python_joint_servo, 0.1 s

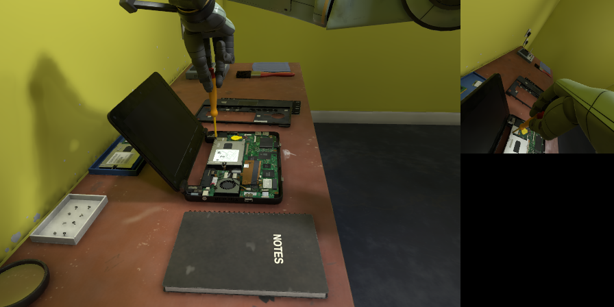R joints -74 24 78 -42 -96 74, 366 512 161, 7 -6 -100, 99 -14 8, 3, tips 21 45 148, 31 67 150, 7 68 149, -14 52 67. Torso joints 736. Camera -289 379 359, 86 13 -49, 13 -99 -4
arm.servo_j([-1.298, 0.424, 1.362, -0.725, -1.683, 1.297])
arm.gripper.move(0.003)
arm.move_thumb(0.021, 0.045, 0.148)
arm.move_index(0.031, 0.067, 0.150)
arm.move_middle(0.007, 0.068, 0.149)
arm.move_ring(-0.014, 0.052, 0.067)
torso.move(0.736)

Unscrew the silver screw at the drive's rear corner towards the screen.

arm.servo_j([-1.270, 0.321, 1.514, -0.660, -1.530, 1.037])
arm.gripper.move(0.000)
arm.move_thumb(0.021, 0.061, 0.142)
arm.move_index(0.029, 0.057, 0.146)
arm.move_middle(0.008, 0.060, 0.145)
arm.move_ring(-0.014, 0.051, 0.068)
